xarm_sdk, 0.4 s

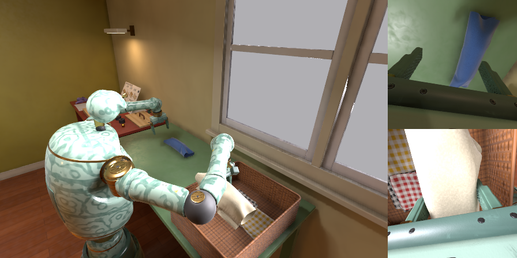R 423 -399 211, -9 -15 -98, -99 -4 10, 72. L 552 369 166, 14 0 -99, 99 1 14, 103. Base. Camera -69 -872 819, 54 73 -43, 80 -60 0
right.set_servo_cartesian([422.7, -399.1, 210.6, 174.4, -8.4, -86.7])
right.set_gripper_position(556)
left.set_servo_cartesian([552.1, 368.7, 165.8, 172.1, 0.0, 90.6])
left.set_gripper_position(793)
base.move(0.0, 0.0, 0.0)

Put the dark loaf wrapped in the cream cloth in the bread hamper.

right.set_servo_cartesian([420.4, -399.5, 209.1, 174.3, -8.4, -89.2])
right.set_gripper_position(539)
left.set_servo_cartesian([552.0, 369.1, 165.8, 172.0, 0.0, 90.6])
